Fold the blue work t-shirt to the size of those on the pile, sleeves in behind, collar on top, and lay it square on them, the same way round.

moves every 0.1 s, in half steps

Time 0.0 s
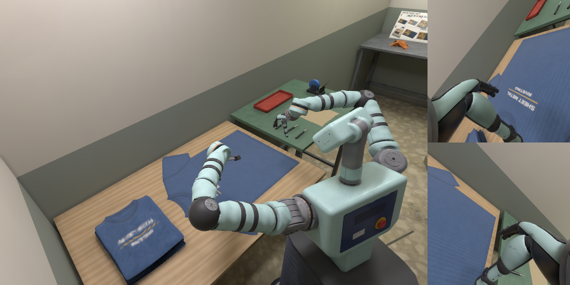C538 R572687511500600499460501592080t513490603i518589604m503590605e657644499 L490696455500600500540500408081t513510603i518411604m503410605e486646359

R502498498 L502496496
B498499505
B493495519
B487491536
R508492495 B482488550
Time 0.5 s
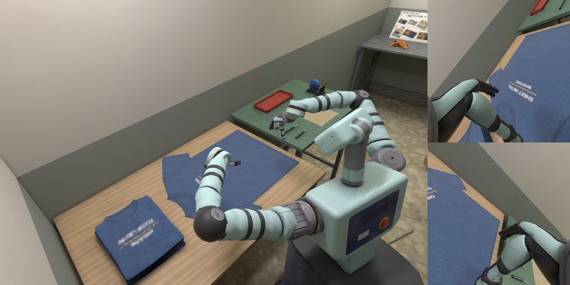C538 R566687506501600499453501588080t513490603i518589604m503590605e653644499 L488696443501600500548499412081t513510603i518411604m503410605e491646350

B479485559
B478484562
B479485559
B483487550
B487490537
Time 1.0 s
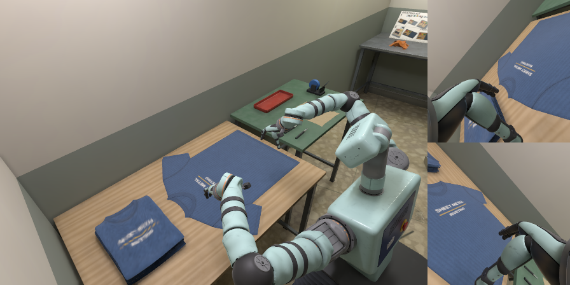C538 R555686487501600500436500577080t513490603i518589604m503590605e639644499 L492696410500600500564500423081t513510603i518411604m503410605e514647318

B493495520
hold
hold
hold
hold
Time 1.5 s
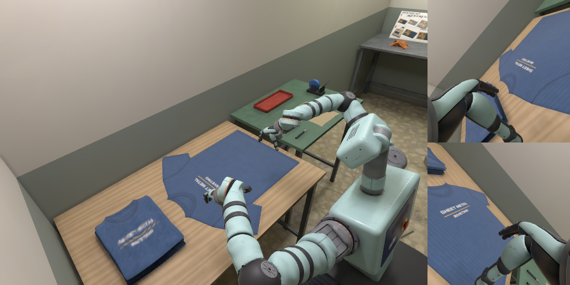C538 R553687485501600500434501575080t513490603i518589604m503590605e637644499 L492696405501600500567500425081t513510603i518411604m503410605e518647314

R508494497
hold
hold
hold
hold
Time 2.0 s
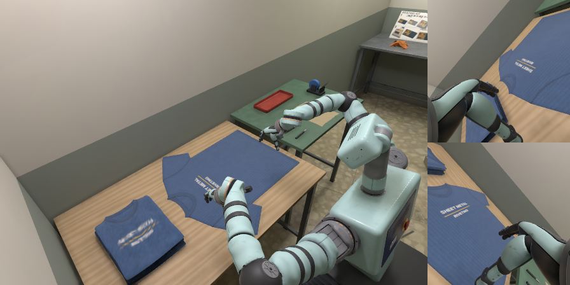C538 R553687485501600500434501575080t513490603i518589604m503590605e637644499 L492696405500600500567500425081t513510603i518411604m503410605e518646314

R502498496498500502500
R501500490490502503500
R499506482479502506500e502508504
R496510474469504510500e506510506
R493508463459508511500e507514509
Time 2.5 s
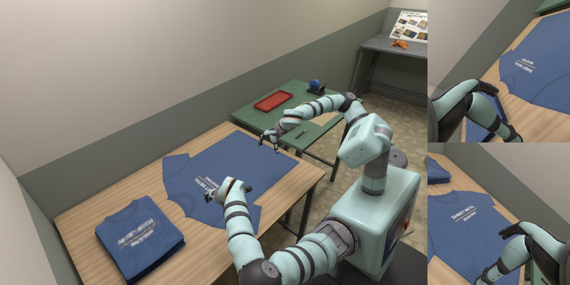C538 R552689480496599485435509575080t513490603i518589604m503590605e638646500 L492696405500600500567500425081t513510603i518411604m503410605e518646314

R488504453449510514500e503522510
R486500447438514517500e509530515
R485488441426520518500e515530515
R483472438412526517500e515530517
R480454444400532516500e517532515
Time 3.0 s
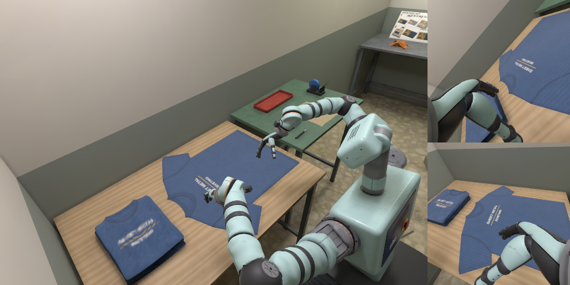C538 R546685461472562427445552565080t513490603i518589604m503590605e641652503 L492696405500600500567500425081t513510603i518411604m503410605e518646314

R477434456391540514500e517536515
R474416476381546509500e521544518
R473402506371548506500e523542516
R475396542361552503500e525542514
R480398579354554497500e529548514
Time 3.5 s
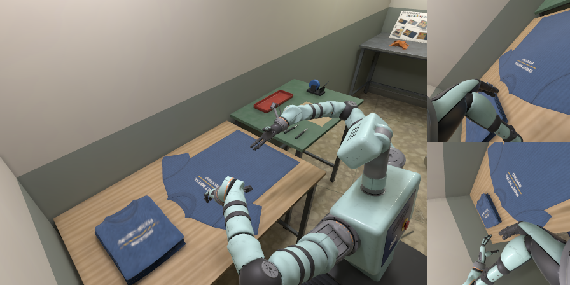C538 R536657463433463436458590492080t513490603i518589604m503590605e647661507 L492696405500600500567500425081t513510603i518411604m503410605e518646314

R485416615348554494500e527546512
R495442648344554492500
R507474671342554492500
R520512680342554494500
R537550675346554494500
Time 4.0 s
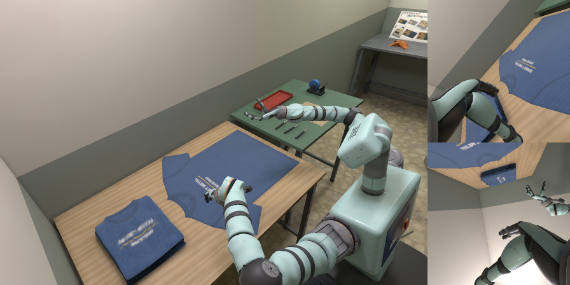C538 R535648506423454543441528425080t513490603i518589604m503590605e655672509 L492696405500600500567500425081t513510603i518411604m503410605e518646314

R553580665350554496500
R569598644358558499500
R581612619366560500500
R588618587376560498500e528526498
R592616559388560497500e526522498
